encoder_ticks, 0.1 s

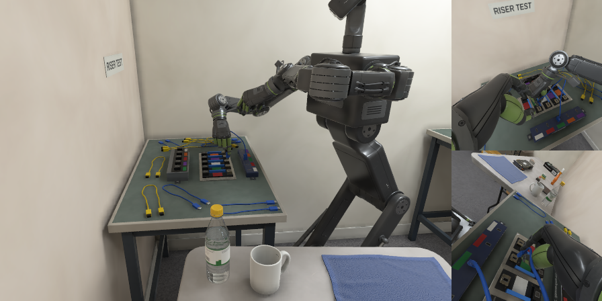R joints 29 45 -27 100 83 -82 -44, 428 -213 90, -9 3 -100, 27 96 1, 0, tips 11 39 124, 21 55 127, 7 45 63, -10 43 56, -22 42 50. L joints 96 18 -92 124 -133 62 -70, 366 -130 277, -8 -50 -86, -94 31 -10, 28, tips 15 -25 124, 23 -68 125, 7 -69 126, -10 -41 66, -21 -39 59. Torso joints 456. Base. Camera 862 927 553, -33 -88 -35, -94 35 -1
2376,2562,1740,3183,2995,1120,1543,0,11,39,124,21,55,127,7,45,63,-10,43,56,-22,42,50,3137,2256,999,3464,537,2759,1250,28,15,-25,124,23,-68,125,7,-69,126,-10,-41,66,-21,-39,59,456,0,0,2048

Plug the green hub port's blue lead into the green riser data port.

2371,2561,1740,3184,2994,1124,1541,0,16,53,119,20,37,120,7,45,63,-10,43,55,-22,42,50,3137,2256,999,3463,537,2759,1249,29,15,-24,124,23,-68,125,7,-69,126,-10,-41,66,-21,-39,59,456,0,0,2048
